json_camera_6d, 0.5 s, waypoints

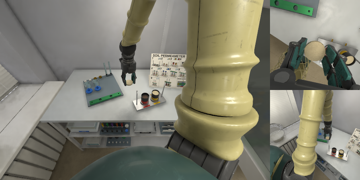R -41 -62 720, -2 70 71, 93 -25 26, 50. Head -39 45. Camera 706, 0 -70 -71
{"arm": {"position": [-0.041, -0.062, 0.720], "rotation": [-0.360, -0.668, 0.652, 0.933, -0.246, 0.264], "gripper": 0.050}, "head": [-0.677, 0.792]}

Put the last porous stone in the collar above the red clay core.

{"arm": {"position": [0.065, -0.026, 0.740], "rotation": [-0.359, -0.666, 0.654, 0.933, -0.250, 0.258], "gripper": 0.040}, "head": [-0.675, 0.791]}
